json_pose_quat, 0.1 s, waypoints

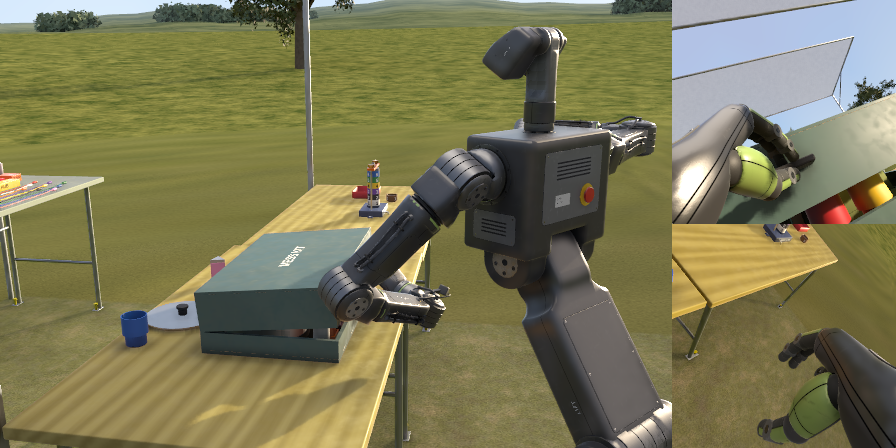R 455 -449 243, 0 0 -100, 87 -49 0, 71, tips 15 4 124, 24 89 126, 6 89 125, -10 40 66, -21 40 59. L 410 154 136, 96 8 -26, -26 -8 -96, 3, tips 16 -34 125, 24 -52 124, 7 -52 124, -10 -43 56, -22 -42 51. Base. Camera -841 1221 668, 76 -60 -24, -62 -78 -2
{"right": {"position": [0.455, -0.449, 0.243], "rotation": [0.001, 0.864, 0.503, 0.000], "gripper": 0.071, "thumb": [0.015, 0.004, 0.124], "index": [0.024, 0.089, 0.126], "middle": [0.006, 0.089, 0.125], "ring": [-0.010, 0.040, 0.066], "little": [-0.021, 0.040, 0.059]}, "left": {"position": [0.410, 0.154, 0.136], "rotation": [0.433, -0.602, 0.520, -0.425], "gripper": 0.003, "thumb": [0.016, -0.034, 0.125], "index": [0.024, -0.052, 0.124], "middle": [0.007, -0.052, 0.124], "ring": [-0.010, -0.043, 0.056], "little": [-0.022, -0.042, 0.051]}, "base": [0.000, 0.000, 0.000]}

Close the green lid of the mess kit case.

{"right": {"rotation": [0.001, 0.862, 0.506, 0.002], "thumb": [0.015, 0.003, 0.124], "ring": [-0.010, 0.041, 0.064], "little": [-0.021, 0.040, 0.058]}, "left": {"position": [0.404, 0.151, 0.108], "rotation": [0.434, -0.599, 0.530, -0.415], "gripper": 0.000, "thumb": [0.020, -0.064, 0.112], "index": [0.021, -0.044, 0.120], "middle": [0.006, -0.045, 0.121], "ring": [-0.011, -0.042, 0.056]}}
